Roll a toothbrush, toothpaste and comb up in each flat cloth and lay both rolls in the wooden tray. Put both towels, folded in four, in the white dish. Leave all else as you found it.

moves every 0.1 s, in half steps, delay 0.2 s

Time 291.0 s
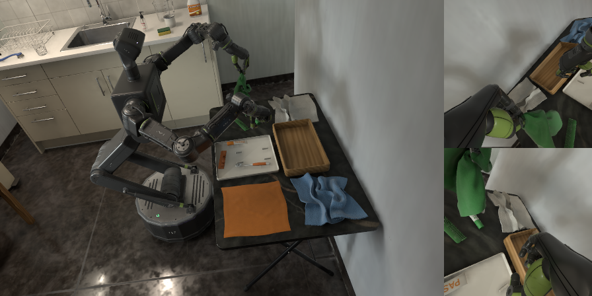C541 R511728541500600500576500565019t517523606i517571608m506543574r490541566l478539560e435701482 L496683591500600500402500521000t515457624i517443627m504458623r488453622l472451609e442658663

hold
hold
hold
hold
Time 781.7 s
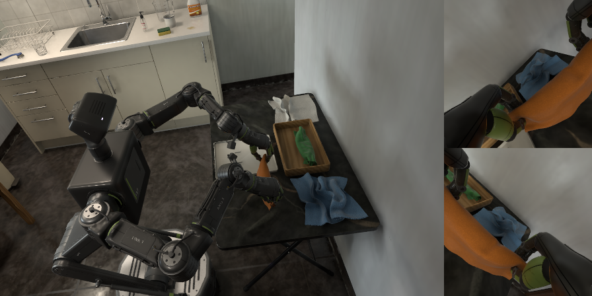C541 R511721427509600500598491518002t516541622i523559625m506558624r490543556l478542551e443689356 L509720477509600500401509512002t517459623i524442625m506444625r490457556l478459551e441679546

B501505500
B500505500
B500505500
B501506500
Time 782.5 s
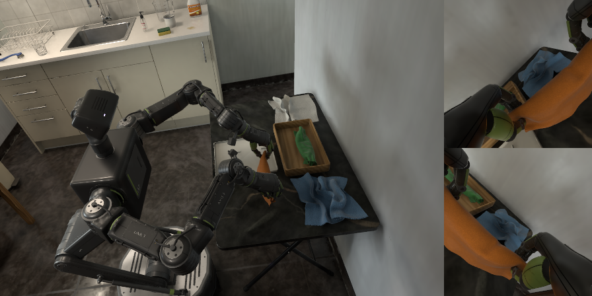C541 R512721432509600500598492518002t516541622i523559625m506558624r490543556l478542551e444689361 L510720481509600500401509512002t517459623i524442625m506444625r490457556l478459551e442679551

B501505500
B501505500
B500505500
B500505500
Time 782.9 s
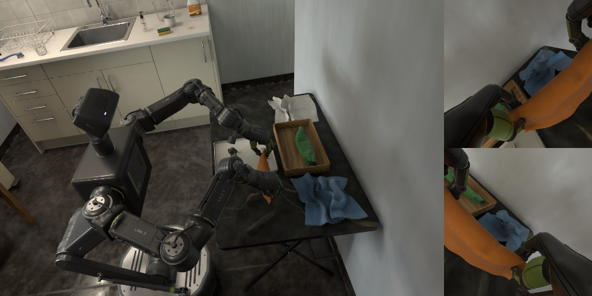C541 R512721434509600500598491518002t516541622i523559625m506558624r490543556l478542551e444689363 L510720483509600500401509512002t517459623i524442625m506444625r490457556l478459551e442679553

B500505500
B500504500
B501504500
B501504500
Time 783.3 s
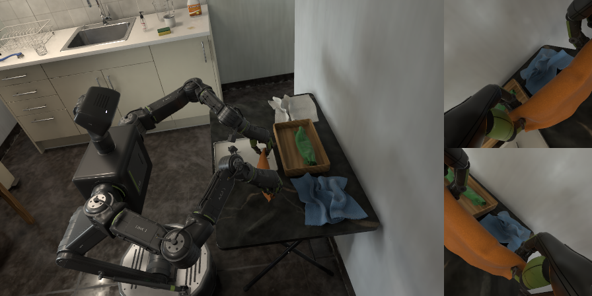C541 R512721436509600500598491518002t516541622i523559625m506558624r490543556l478542551e444689365 L510720485509600500401509512002t517459623i524442625m506444625r490457556l478459551e442679555

B500504499
B500503500
B500503500
B500503500
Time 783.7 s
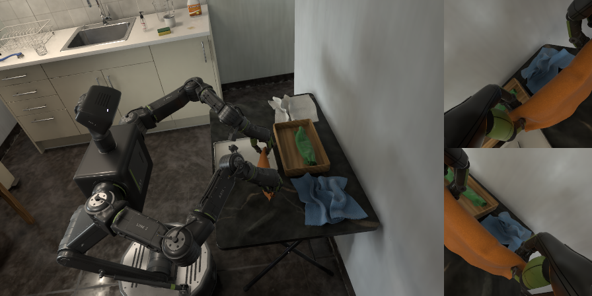C541 R512721438509600500598491518002t516541622i523559625m506558624r490543556l478542551e444689367 L510720487509600500401509512002t517459623i524442625m506444625r490457556l478459551e442679557

hold
B500502500
hold
hold
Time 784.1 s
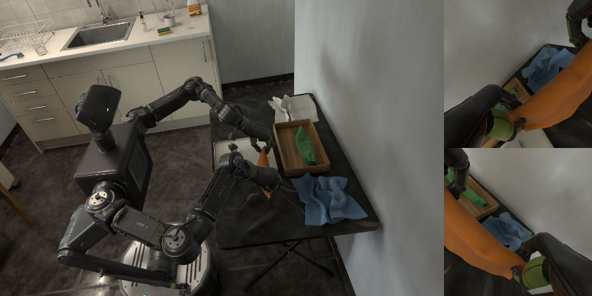C541 R512721439509600500598491518002t516541622i523559625m506558624r490543556l478542551e444689368 L510720488509600500401509512002t517459623i524442625m506444625r490457556l478459551e442679558

B501501500
hold
hold
B500502500
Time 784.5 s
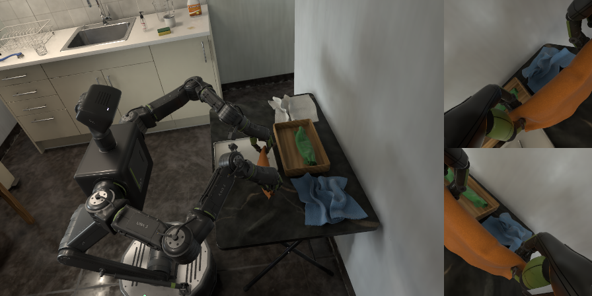C541 R512721439509600500598491518002t516541622i523559625m506558624r490543556l478542551e444689368 L510720488509600500401509512002t517459623i524442625m506444625r490457556l478459551e443679558

B500504500
hold
hold
B500501500
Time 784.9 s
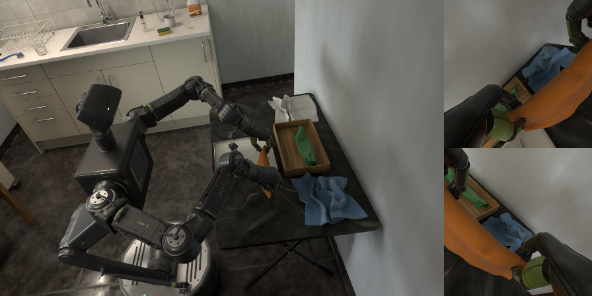C541 R512721440509600500598491518002t516541622i523559625m506558624r490543556l478542551e444689369 L510720489509600500401509512002t517459623i524442625m506444625r490457556l478459551e443679559

hold
hold
B500501500
B500502500
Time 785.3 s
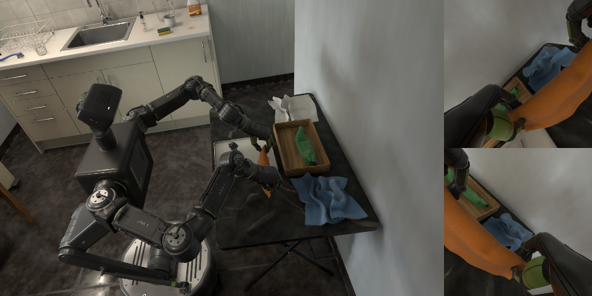C541 R512721440509600500598491518002t516541622i523559625m506558624r490543556l478542551e444689370 L510720490509600500401509512002t517459623i524442625m506444625r490457556l478459551e443679559

B500503500
B500503500
B500503500
B500503500
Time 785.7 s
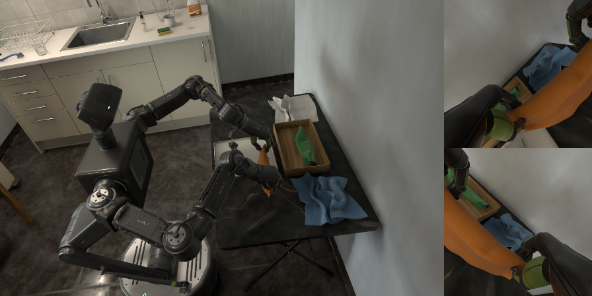C541 R512721441509600500598491518002t516541622i523559625m506558624r490543556l478542551e444689371 L510720491509600500401509512002t517459623i524442625m506444625r490457556l478459551e443679561

B501503500
B501504500
B500504500
B500504500
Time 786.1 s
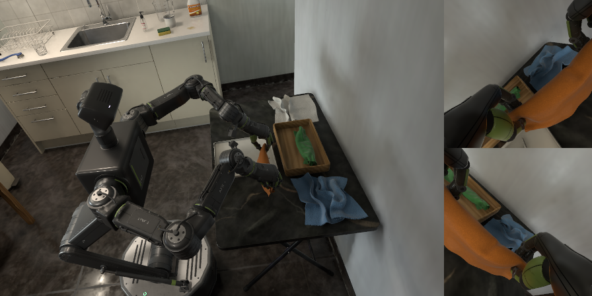C541 R512721443509600500598491518002t516541622i523559625m506558624r490543556l478542551e445689372 L511720492509600500401509512002t517459623i524442625m506444625r490457556l478459551e443679562

B500504500
B500505500
B501505500
B501505500
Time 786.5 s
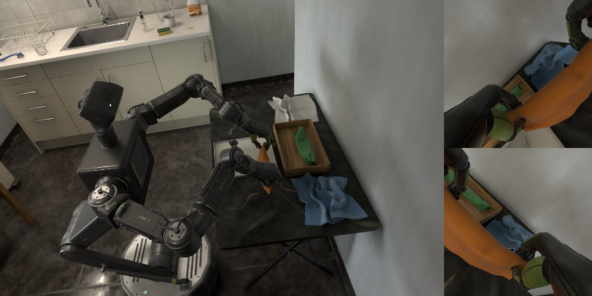C541 R512721445509600500598491518002t516541622i523559625m506558624r490543556l478542551e445689374 L511720494509600500401509512002t517459623i524442625m506444625r490457556l478459551e443679564

B500505500
B500505500
B501505500
B501506500
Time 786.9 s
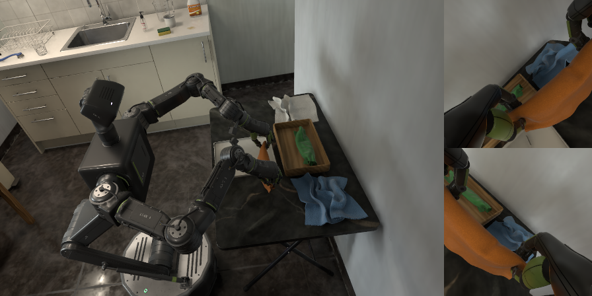C541 R513721447509600500598491518002t516541622i523559625m506558624r490543556l478542551e445689376 L511720496509600500401509512002t517459623i524442625m506444625r490457556l478459551e443679566

B500506500
B500505500
B500505500
B500505500
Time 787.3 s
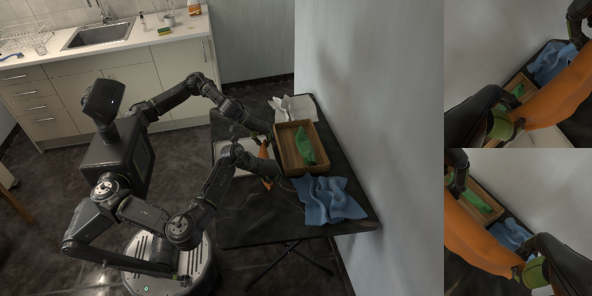C541 R513721450509600500598491518002t516541622i523559625m506558624r490543556l478542551e445689379 L511720499509600500401509512002t517459623i524442625m506444625r490457556l478459551e443679569

B501505500
B501506500
B500506500
B500505500
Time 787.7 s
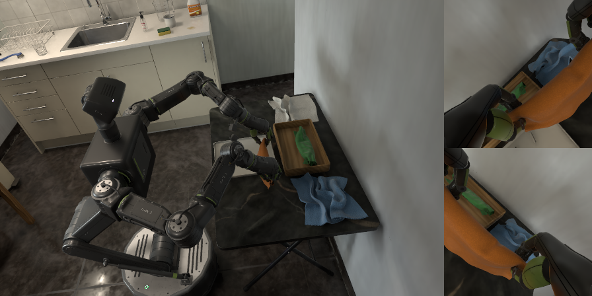C541 R513721452509600500598491518002t516541622i523559625m506558624r490543556l478542551e445689381 L511720501509600500401509512002t517459623i524442625m506444625r490457556l478459551e443679571

B501504500
B501504500
B500504500
B500505500
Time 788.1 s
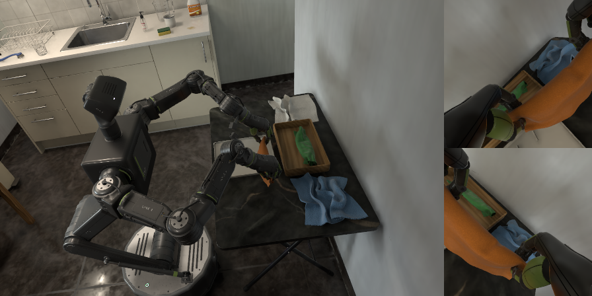C541 R513721454509600500598491518002t516541622i523559625m506558624r490543556l478542551e445689383 L511720503509600500401509512002t517459623i524442625m506444625r490457556l478459551e444679573

B500504500
B500504500
B500503500
B500503500
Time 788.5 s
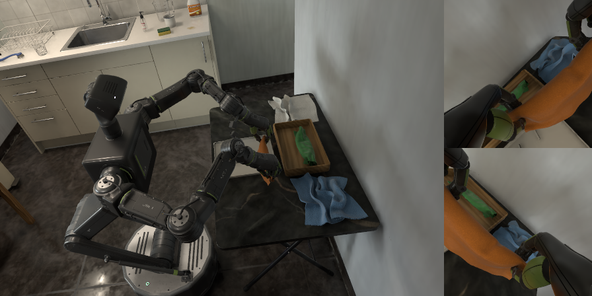C541 R513721456509600500598491518002t516541622i523559625m506558624r490543556l478542551e445689385 L511720505509600500401509512002t517459623i524442625m506444625r490457556l478459551e444679575

B501503500
B501503500
hold
B500501500
